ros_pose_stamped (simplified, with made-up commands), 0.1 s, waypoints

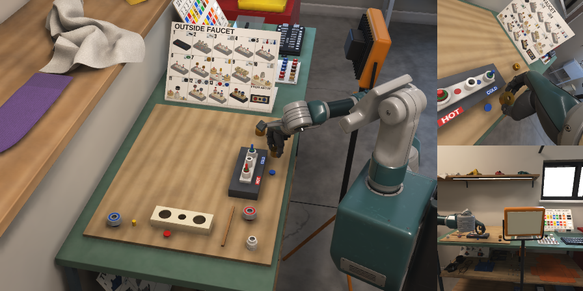R 458 -322 91, -1 -1 -100, 74 -67 0, 28, tips 16 25 124, 24 68 125, 6 67 125, -10 41 57, -22 41 51. Base. Camera -121 940 1152, 42 -67 -60, -85 -53 0
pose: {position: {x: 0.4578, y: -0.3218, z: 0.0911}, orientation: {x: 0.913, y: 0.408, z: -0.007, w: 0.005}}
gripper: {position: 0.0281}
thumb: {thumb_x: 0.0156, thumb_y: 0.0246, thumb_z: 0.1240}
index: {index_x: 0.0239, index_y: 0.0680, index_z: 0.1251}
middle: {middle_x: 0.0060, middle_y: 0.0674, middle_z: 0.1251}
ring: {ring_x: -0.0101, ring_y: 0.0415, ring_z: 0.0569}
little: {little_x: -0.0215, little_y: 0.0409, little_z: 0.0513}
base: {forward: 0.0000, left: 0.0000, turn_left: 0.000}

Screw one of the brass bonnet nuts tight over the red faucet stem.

pose: {position: {x: 0.4666, y: -0.2897, z: 0.1103}, orientation: {x: 0.874, y: 0.486, z: -0.006, w: 0.005}}
gripper: {position: 0.0140}
thumb: {thumb_x: 0.0163, thumb_y: 0.0379, thumb_z: 0.1207}
index: {index_x: 0.0229, index_y: 0.0615, index_z: 0.1236}
middle: {middle_x: 0.0060, middle_y: 0.0609, middle_z: 0.1227}
ring: {ring_x: -0.0105, ring_y: 0.0418, ring_z: 0.0567}
little: {little_x: -0.0215, little_y: 0.0419, little_z: 0.0513}
base: {forward: 0.0004, left: -0.0008, turn_left: 0.000}
